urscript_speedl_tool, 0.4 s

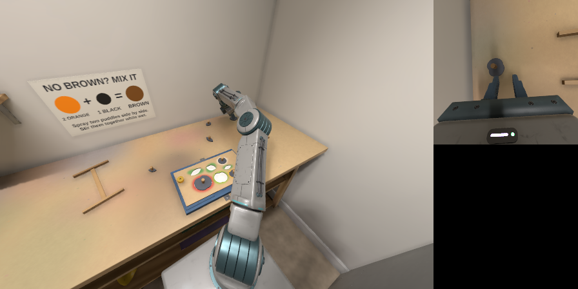R 101 478 853, 36 85 38, 46 19 -86, 29. Base. Head -31 40. Camera 533, 0 65 76, 100 0 0

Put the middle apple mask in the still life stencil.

speedl(in_tool([0.026, -0.037, 0.032, -0.02, 0.08, -0.70]), a=5)
rq_move(188)
set_base([0.000, 0.000, 0.000])
set_head([0.00, 0.00])
